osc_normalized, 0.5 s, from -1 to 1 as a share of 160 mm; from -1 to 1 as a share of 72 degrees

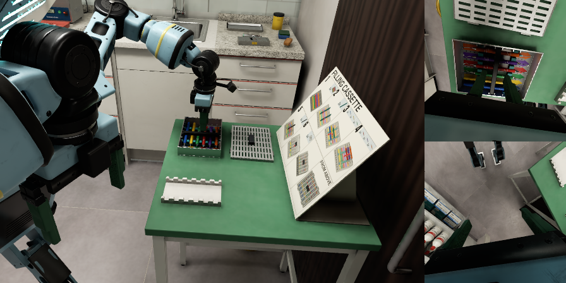R 365 8 294, 0 0 -100, 0 100 0, 110. L 213 618 68, 0 1 -100, 36 -93 0, 37. Base. Camera 660 -203 629, -37 74 -56, 88 48 5

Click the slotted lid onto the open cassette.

[0.000, 0.000, 0.000, 0.000, 0.000, 0.000, -1.00, 0.435, 0.226, 0.034, -0.004, 0.001, -0.519, 0.20, 0.000, 0.000, 0.000]
